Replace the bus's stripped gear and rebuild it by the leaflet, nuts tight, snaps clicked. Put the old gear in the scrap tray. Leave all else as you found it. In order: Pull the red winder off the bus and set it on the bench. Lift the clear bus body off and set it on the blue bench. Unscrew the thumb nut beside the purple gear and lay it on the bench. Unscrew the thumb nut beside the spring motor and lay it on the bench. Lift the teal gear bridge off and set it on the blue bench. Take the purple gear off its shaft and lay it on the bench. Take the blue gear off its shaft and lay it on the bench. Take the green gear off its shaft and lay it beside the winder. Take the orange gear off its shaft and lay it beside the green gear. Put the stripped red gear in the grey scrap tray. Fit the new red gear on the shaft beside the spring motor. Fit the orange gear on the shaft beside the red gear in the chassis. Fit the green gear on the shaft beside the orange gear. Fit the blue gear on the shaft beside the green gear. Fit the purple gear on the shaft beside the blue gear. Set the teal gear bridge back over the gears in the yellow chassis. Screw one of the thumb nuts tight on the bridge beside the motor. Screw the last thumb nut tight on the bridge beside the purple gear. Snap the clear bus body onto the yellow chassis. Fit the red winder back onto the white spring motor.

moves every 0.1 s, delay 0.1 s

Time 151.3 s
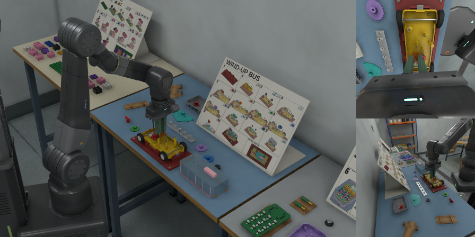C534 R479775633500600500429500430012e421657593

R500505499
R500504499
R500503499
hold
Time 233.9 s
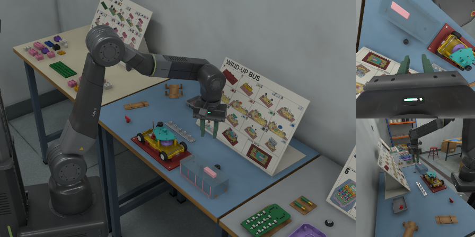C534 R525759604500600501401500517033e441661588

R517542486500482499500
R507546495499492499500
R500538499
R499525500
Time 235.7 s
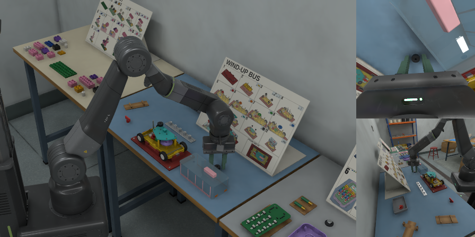C534 R532789599500600500400500494033e460672591

hold
hold
hold
hold
hold
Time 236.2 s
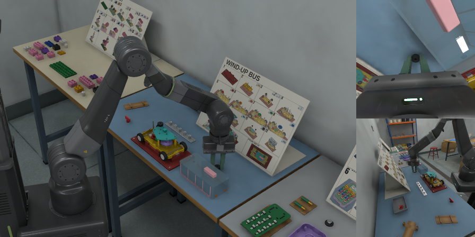C534 R532789599500600500400500494021e460672591

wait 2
R500490500
R500478500
R499461500
R497449501500498500500
R491447505500489500500
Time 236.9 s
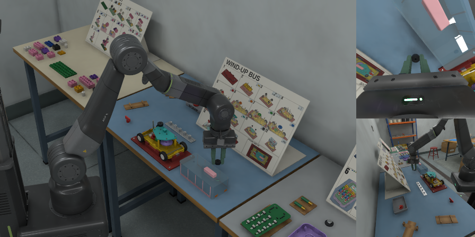C534 R532780599500600500400500494021e456669590

R483454510500478501500
R474471515500466501500
R468486518500457500500
R464496521500452500500
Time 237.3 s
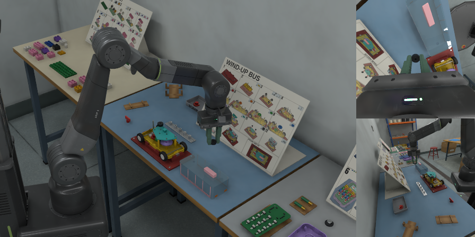C534 R525762603500600500407500464021e443662588

R462499522500449500500
R461500522500449500500
R462499522501449500500
R464499521501452501500
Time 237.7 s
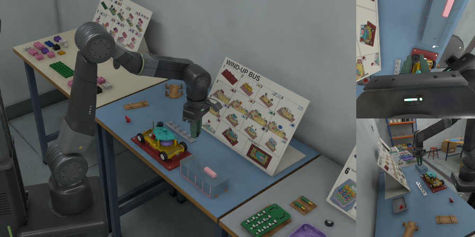C534 R510761612500600500455500411021e432658588

R467499518500456501500
R475500514500466500500
R483501510501477500500
R489507506501485500500
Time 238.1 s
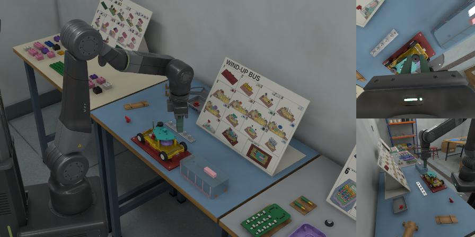C534 R496761620500600500517500401021e423656587

R492512504500489500500
R496514502
R499512500
R499507499
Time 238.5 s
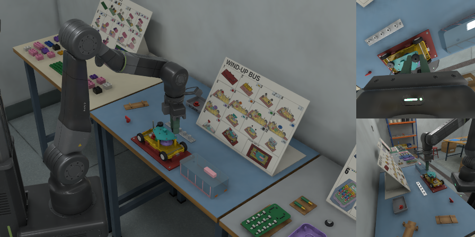C534 R493765622500600500533500406021e423656588

hold
hold
hold
R500501500
R500502500
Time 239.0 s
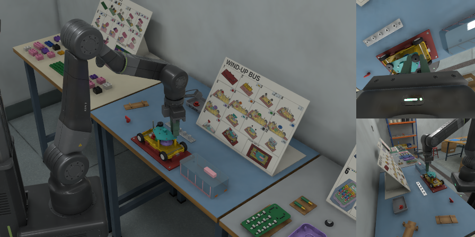C534 R493767622500600500533500406021e424656588

R500504499
R500504499
R500504500
R500504500
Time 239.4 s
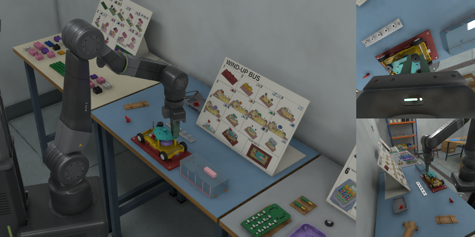C534 R493769622500600500533500406021e424657589

hold
hold
R499499500
hold
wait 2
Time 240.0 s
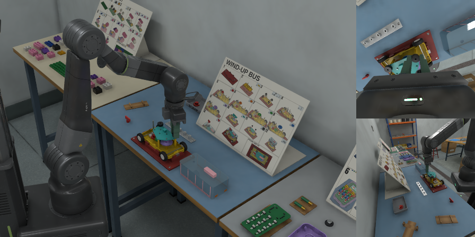C534 R493770622500600500533500406021e425657589

hold
R499500500500503500500
R499500500501519500500
R499500500501537501500
R499500500500549501500
R499500500500554500500
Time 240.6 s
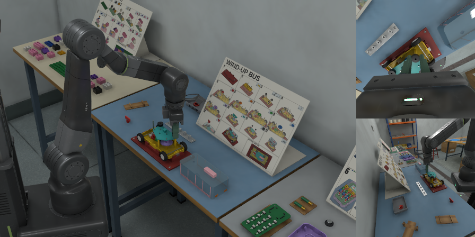C534 R493770622500600500506500400021e425657589

R499500500500556500500
R499500500500556501500
R499500500500556501500
R499500500500556500500
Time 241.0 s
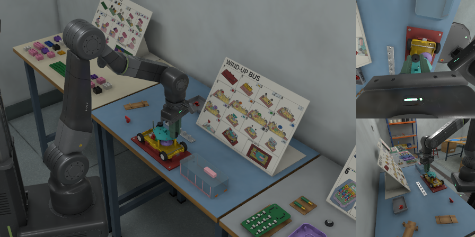C534 R493770622500600500432500427021e425657589

R499500500500556500500
R499500500500556501500
R499500500500556501500
R499500500500555501500
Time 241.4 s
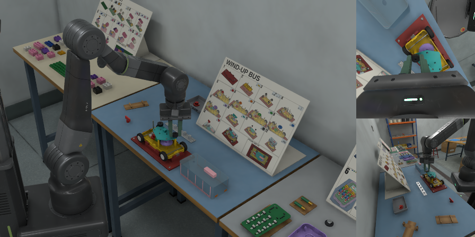C534 R493770622500600500400500501021e425657589

R499500500500555501500
R499500500500556501500
R499500500500556501500
R499500500500556501500
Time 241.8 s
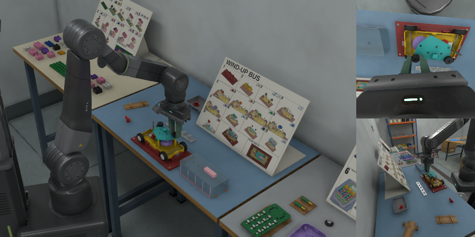C534 R493770622500600500432500573021e425657590

R499500500501556500500
R499500500501556500500
R499500500500556501500
R499500500500556501500
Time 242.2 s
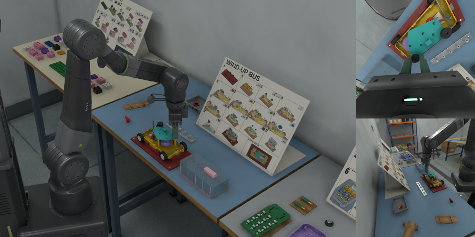C534 R493770622500600500508500600021e425657590

R499500500501556500500
R499500500500556500500
R499500500500556500500
R499500500500556500500
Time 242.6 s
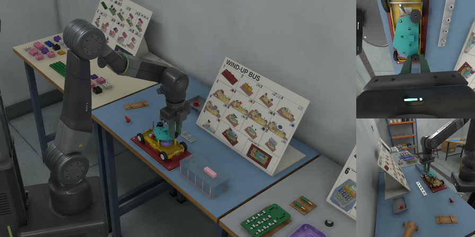C534 R493770622500600500579500562021e425657590

R499500500500553500500
R499500500500546500510
R499500500500528500508
hold
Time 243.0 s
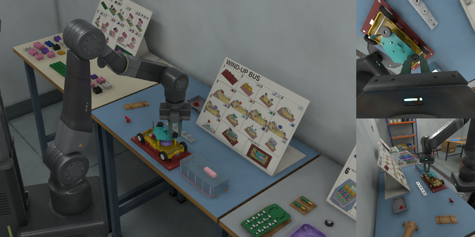C534 R493770622500600500600500491021e425657589

hold
hold
R499500500500500500500
hold
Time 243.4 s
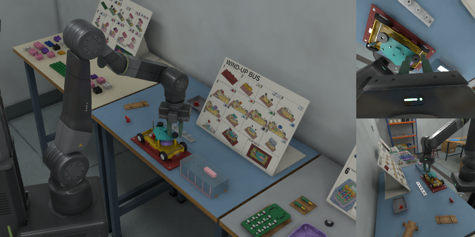C534 R493770622500600500598500482029e425657590

hold
R500499500501480500500
R501498500501460500500
R500498499500450500500
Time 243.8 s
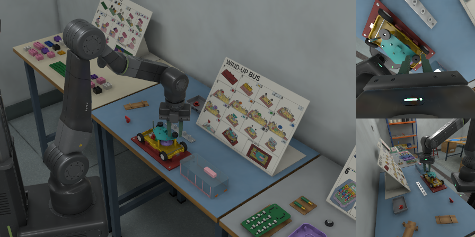C534 R493770622500600501600500501029e425657590

R500499499500446500500
R500500499500444500500
R500500499500444500500
R499500500500444500500
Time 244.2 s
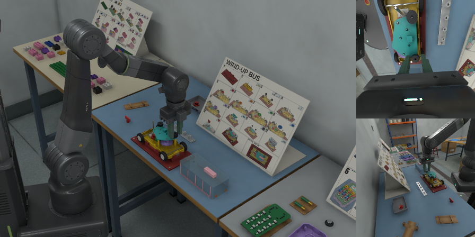C534 R493770622500600500570500572029e425657590

R499499500501444500500
R499499499501444500500
R500500499500444499500
R500500499500443499500
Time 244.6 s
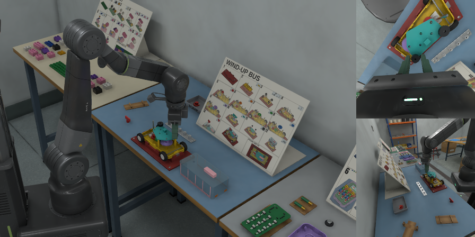C534 R493770622499600501494499600029e425657589

R499499500500443500500
R499499500500444500500
R500500500500444500500
R500500499500444500500
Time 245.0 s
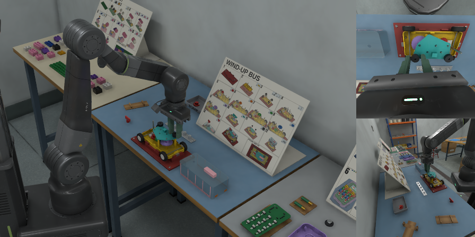C534 R493770622500600500422500563029e425657589

R500500499501444500500
R499499499501444499500
R499499499500444499500
R499499500500443499500
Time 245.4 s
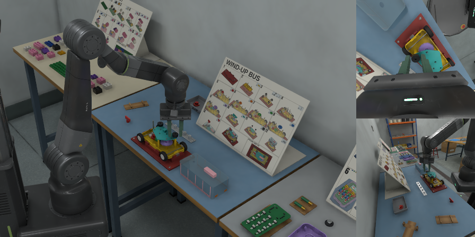C534 R493770622500600501401500485029e425657589

R500500500500443500500
R500500500500444500500
R500500499500444500500
R499499499500444500500
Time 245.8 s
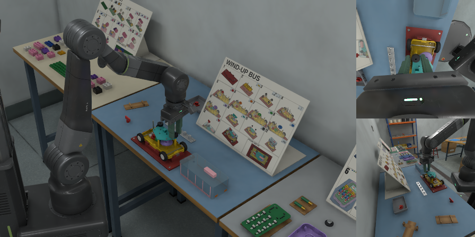C534 R493770622500600500445500417029e425657590

R499499499501444500500
R500499500501447500500
R500500500500454499471
R500500500500472499500
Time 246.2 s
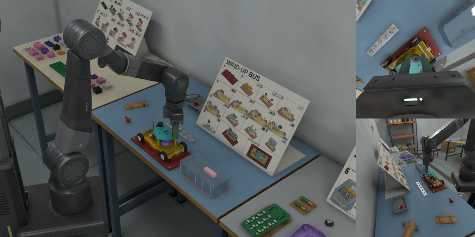C534 R493770622499600500521500402029e425657589

hold
hold
hold
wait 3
R499499500500519500500
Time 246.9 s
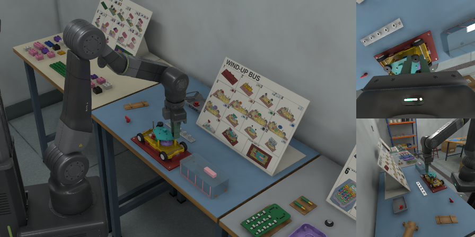C534 R493770622500600500536500407021e425657590

R499499499500539500500
R499500499500550500500
R499500499500554500500
R499500500500556501500
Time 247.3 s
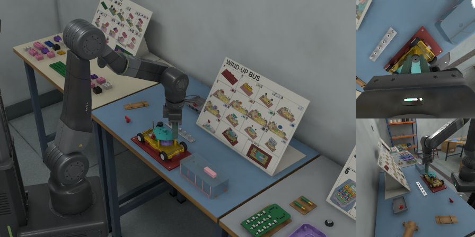C534 R493770622500600500490500400021e425657589

R499500500500557501500
R499500500500557500500
R499500500500556500500
R499500500500556500500
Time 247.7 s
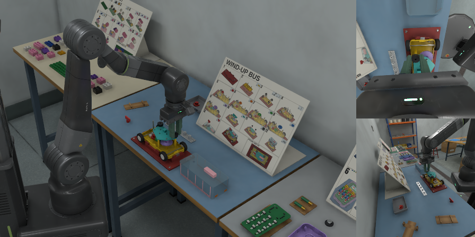C534 R493770622500600500420500440021e425657589

R499500500500556500500
R499500500500556501500
R499500500500557501500
R499500500500557500500
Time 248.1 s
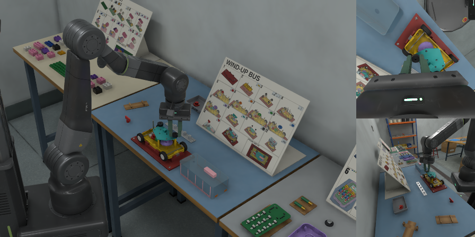C534 R493770622500600500402500518021e425657589

R499500500500556501500
R499500500500556501500
R499500500500557500500
R499500501500557500500
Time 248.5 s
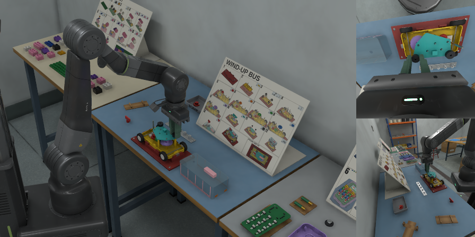C534 R493770622500600500447500585021e425657590

R499500501500556500500
R500500500500556500500
R500500500500556500500
R500500500500556500500
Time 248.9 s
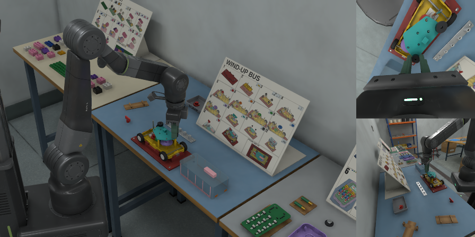C534 R493770622500600500528500596021e425657590

R500500500500556500500
R500500500500557500500
R500500500500556500500
R500500500500553500500
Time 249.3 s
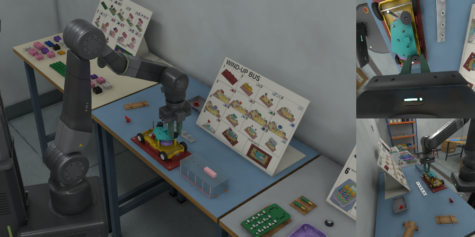C534 R493770622500600500584500554021e425657590

R500500500500546500510
R500500500500528500508
hold
R500500500500502500500
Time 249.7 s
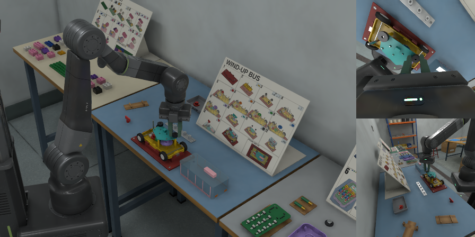C534 R493770622500600500599500483029e425657590

hold
hold
hold
hold
R499499499500480500500
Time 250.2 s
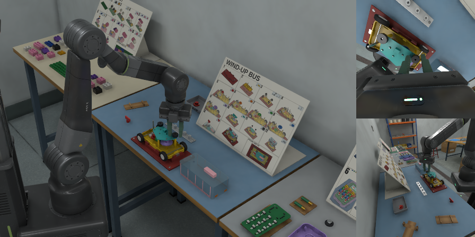C534 R493770622500600500598500481029e425657590

R498499499500460500500
R498499499500450500500
R499499499501446500500
R500500499501444500500
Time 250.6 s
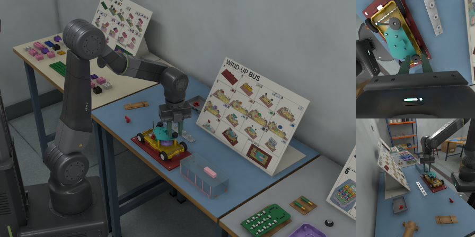C534 R493770622500600500593500537029e425657590

R500500499500444500500
R500500500500444500500
R500499500500443500500
R500499499500443500500
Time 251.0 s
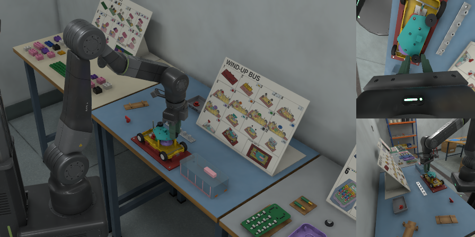C534 R493770622500600501535500594029e425657589

R499499499500444500500
R499500499500444500500
R499500500500444499500
R500500500501444499500
